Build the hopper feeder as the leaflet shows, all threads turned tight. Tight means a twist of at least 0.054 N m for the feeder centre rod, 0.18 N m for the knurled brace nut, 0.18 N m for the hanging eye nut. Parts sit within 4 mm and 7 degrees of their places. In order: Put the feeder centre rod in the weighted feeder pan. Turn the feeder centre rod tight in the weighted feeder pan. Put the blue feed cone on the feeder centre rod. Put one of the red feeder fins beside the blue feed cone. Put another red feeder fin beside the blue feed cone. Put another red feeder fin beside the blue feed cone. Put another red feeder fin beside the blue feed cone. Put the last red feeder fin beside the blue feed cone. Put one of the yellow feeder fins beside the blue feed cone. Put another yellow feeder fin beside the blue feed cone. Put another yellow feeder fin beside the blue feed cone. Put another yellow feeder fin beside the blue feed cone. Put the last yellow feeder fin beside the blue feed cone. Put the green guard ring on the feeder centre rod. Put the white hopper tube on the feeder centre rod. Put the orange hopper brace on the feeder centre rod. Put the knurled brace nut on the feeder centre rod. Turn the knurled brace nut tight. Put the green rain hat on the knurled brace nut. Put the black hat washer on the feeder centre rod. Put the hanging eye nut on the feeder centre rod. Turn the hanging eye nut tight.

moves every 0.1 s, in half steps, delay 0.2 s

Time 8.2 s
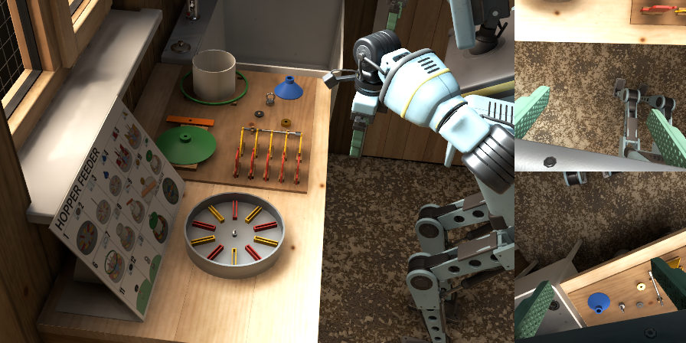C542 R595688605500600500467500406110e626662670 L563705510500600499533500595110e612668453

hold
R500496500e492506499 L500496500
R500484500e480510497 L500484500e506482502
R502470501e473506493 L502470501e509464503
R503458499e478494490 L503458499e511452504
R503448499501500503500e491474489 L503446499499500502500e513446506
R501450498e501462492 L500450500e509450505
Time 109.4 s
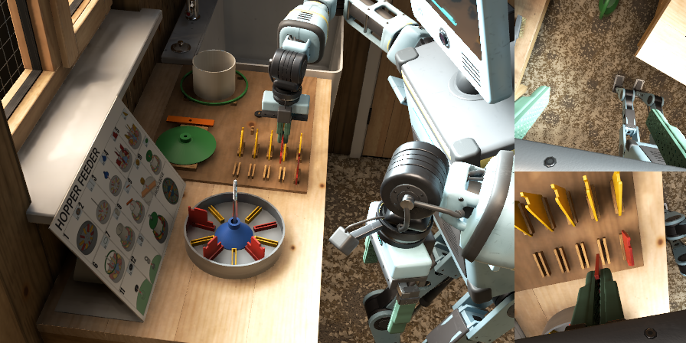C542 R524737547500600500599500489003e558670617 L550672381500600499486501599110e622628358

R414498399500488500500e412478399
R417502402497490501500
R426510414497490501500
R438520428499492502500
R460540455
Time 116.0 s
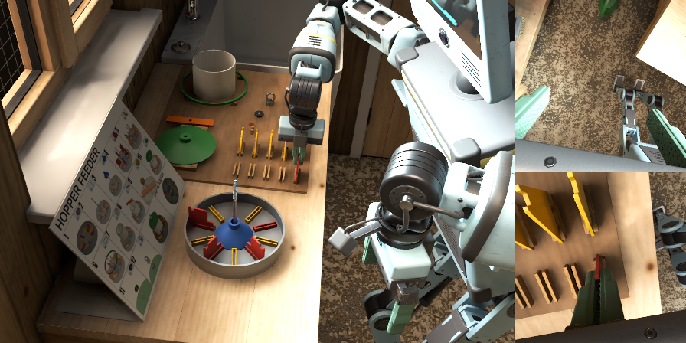C542 R536757549500600500599500487003e560677618 L549672381500600500486501599110e622628358

R498406493500504500500
R487418462500524500500
R470444425500548500500
R458474393501566498500
R454492375501578498500e391460385
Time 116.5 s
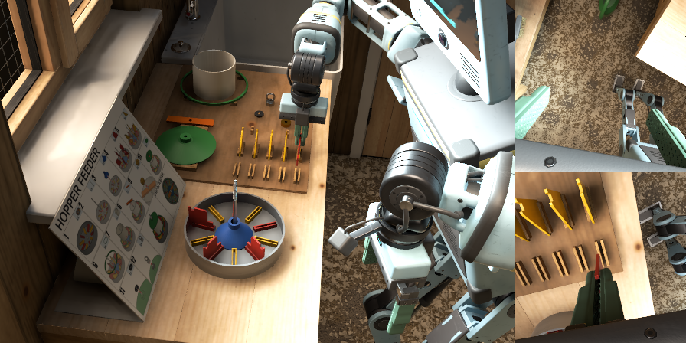C542 R535738546500600500598500480003e560669618 L550672381500600499486501599110e622629358

R451498370500582500500e402468372
R452502372498582499500e421480376
R455508382497576501500e439492387
R462516399499566502500e453502400
R473538436497542501500e470514431
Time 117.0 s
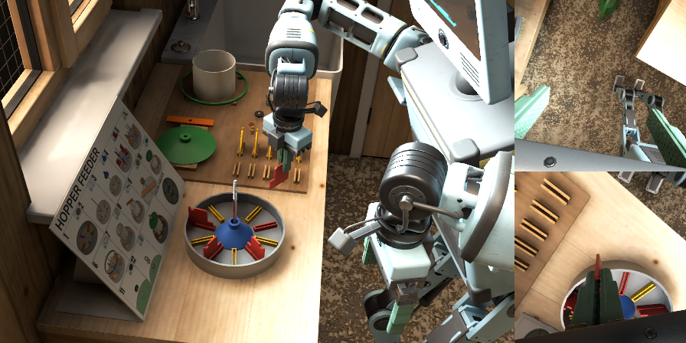C542 R523735514501600501562500422003e534660588 L549672381500600499486501599110e622628358

R487560470498520499500e481532468
R494562494e488534485
R499554502
R499530502
hold
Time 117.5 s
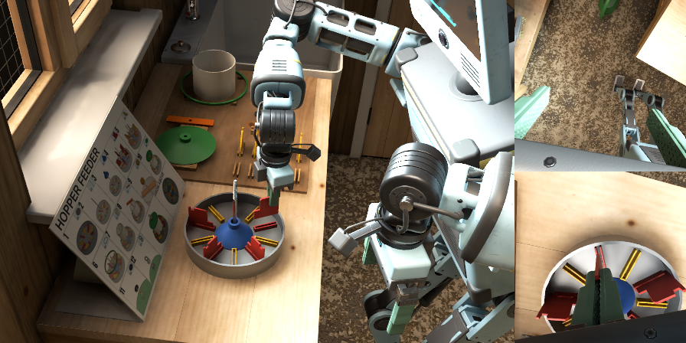C542 R518746499501600500533500405003e526665571 L549673381500600499486501599110e622628358

hold
hold
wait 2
R502502501
R504506501502502501500
R508508503
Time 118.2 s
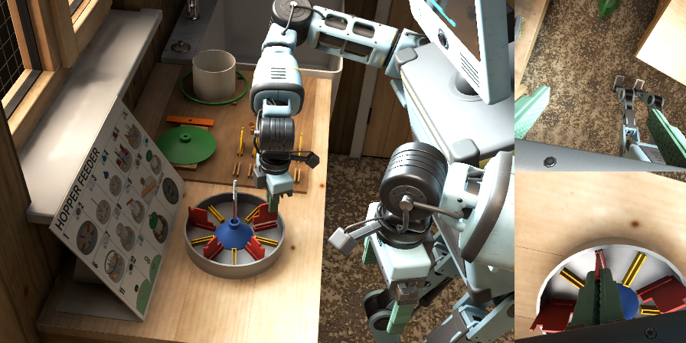C542 R517749499500600500533500406003e526667571 L549672381500600500486501599110e622628358

R508508501
R506508502
R504510501
R502512501
R500512500
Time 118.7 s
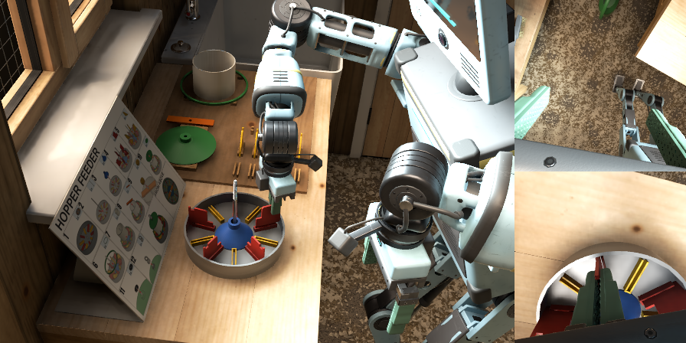C542 R519752499500600501532501405003e525667570 L549672381500600500486500599110e622629358

R500512500
R500512500
R500512500
R500510500
R500508500
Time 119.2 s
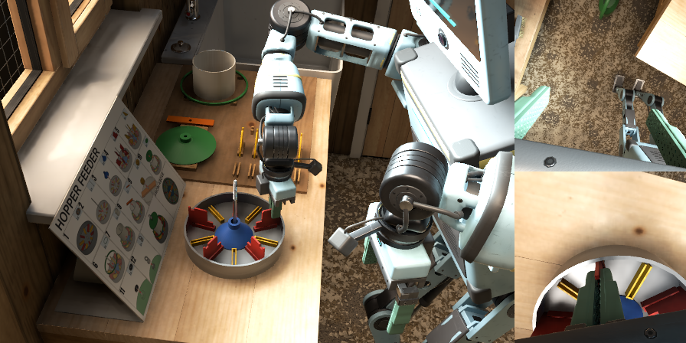C542 R519755499500600501532501405003e525669570 L549672381500600500486501599110e622629358

R500500500500500500500
hold
hold
hold
hold
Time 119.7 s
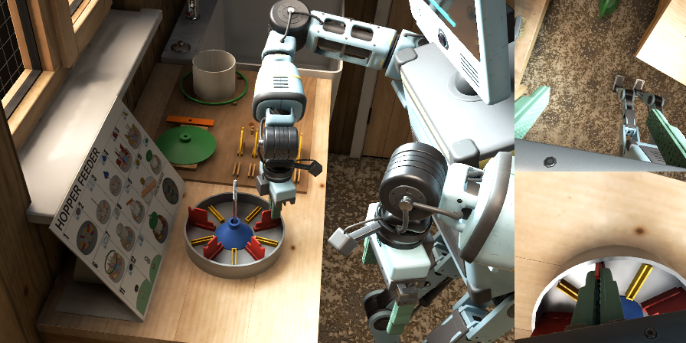C542 R519755499500600501532501405003e525670570 L549673381500600500486501599110e622629358

hold
R500500500500500500519
hold
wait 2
R498498499
R500482500
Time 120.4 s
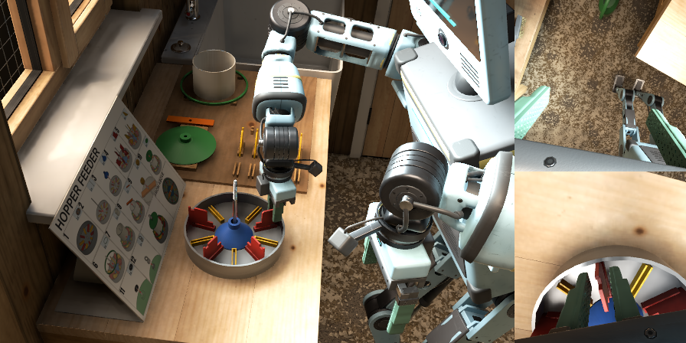C542 R519755499500600501532501405022e525670570 L549672381500600500486501599110e622629358

R500458500
R499430504
R499410508500496500500
R490424543500482500500e526460549
R478456585500464500500e538482582
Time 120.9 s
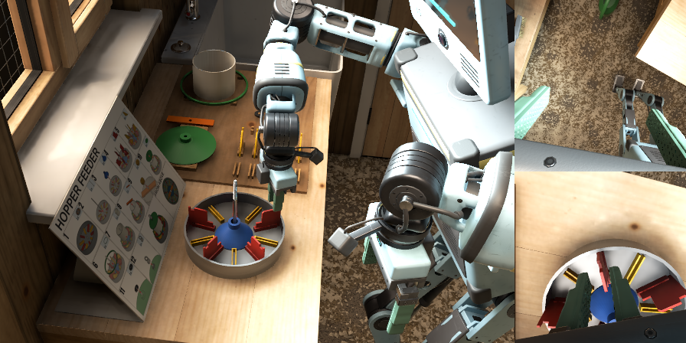C542 R519744500499600501532501405022e526666572 L549672381500600500486500599110e622629358

R469484616500452500500e548502601
R467498630500446500500
R466506632500444500500
R467506630502442501500
R465506630502442501500e567522577
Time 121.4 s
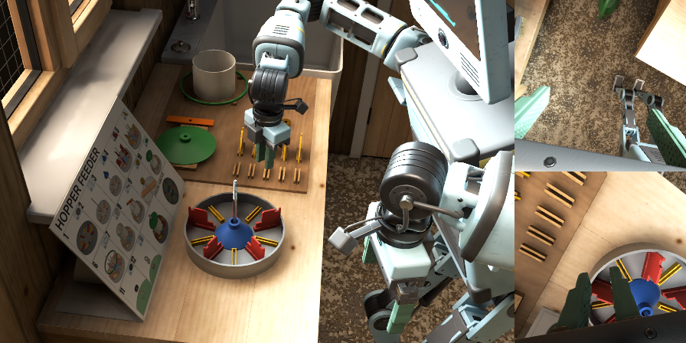C542 R512736526499600500565500424022e537662594 L549672381500600500486500599110e622628358

R464506631502444501500e565518564
R465506630500444500500e562518555
R468508626500444500500
R474526603502454501500
R480542571502468501500
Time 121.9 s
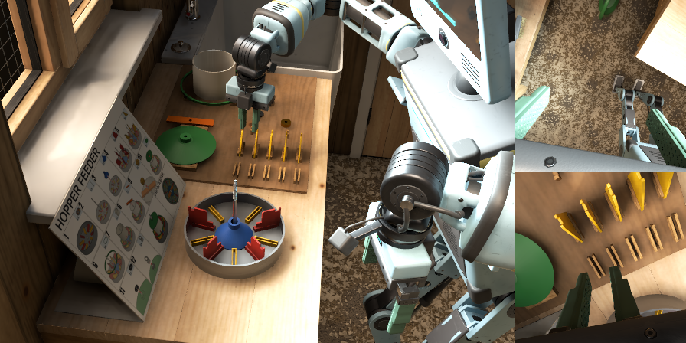C542 R503737561500600499594500467022e555669614 L549672381500600500486500599110e622628358

R489550539502482501500
R495550515502492501500
R497534503
hold
hold
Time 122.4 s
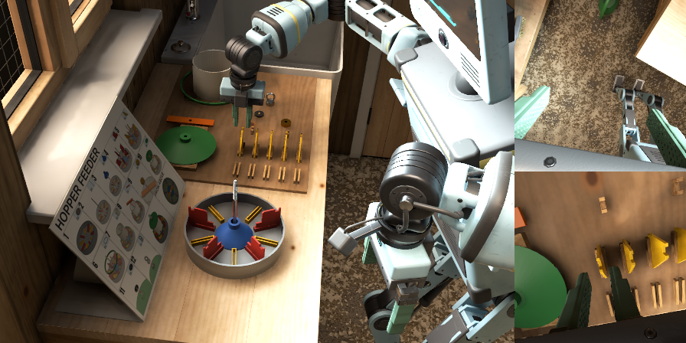C542 R499749575500600500599500488022e561674619 L549672381500600500486500599110e622628358

hold
R500516500
R502534501
R501542503
R501536503500500500478e493504496
R502522501
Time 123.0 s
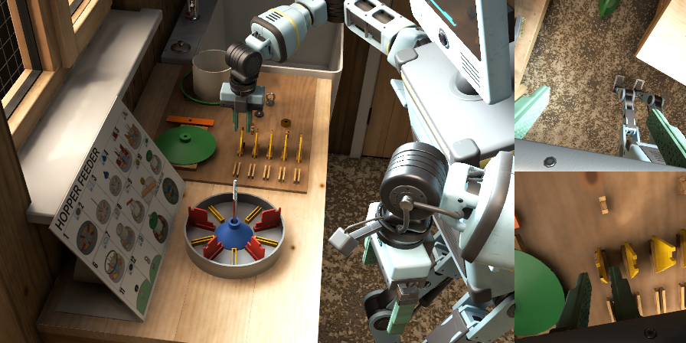C542 R499753575500600500599500488022e560676618 L549672381500600500486501599110e622628358

hold
hold
hold
hold
hold
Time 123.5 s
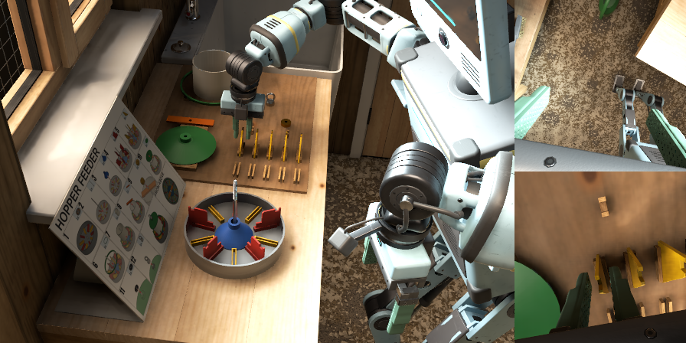C542 R500758575500600500599500488016e559676618 L549672381500600500486501599110e622628358

hold
R500496500
R500478500
R500454500
R500426500
